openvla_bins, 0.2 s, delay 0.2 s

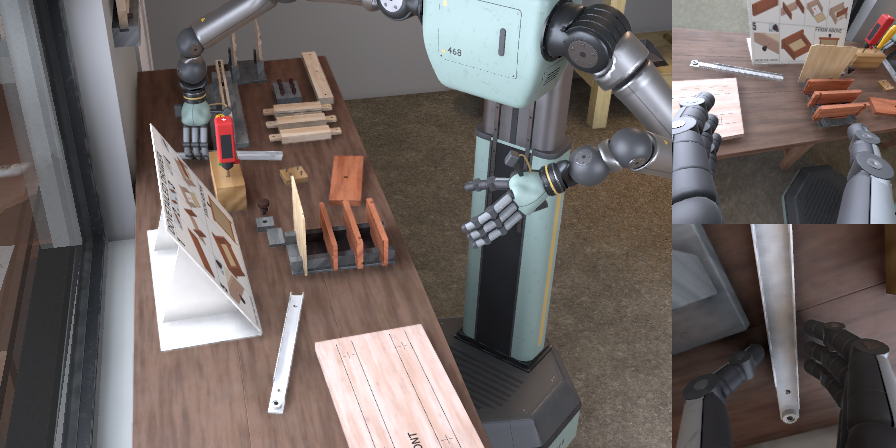R -367 -201 2485, 2 86 51, -7 51 -86, 39, tips 0 -29 145, 23 28 147, 0 28 147, -23 28 147. L 267 -28 1776, -86 34 38, 8 -64 76, 126, tips 0 76 145, 23 -74 147, 0 -74 147, -23 -74 147. Base. Camera 1204, -2 -84 -55

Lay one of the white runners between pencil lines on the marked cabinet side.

127 131 122 128 123 124 80 128 128 128 128 128 128 128 128 128 128 128 128 128 128 128 128 128 128 255 128 128 128 128 128 128 128 128 128 128 128 128 128 128 128
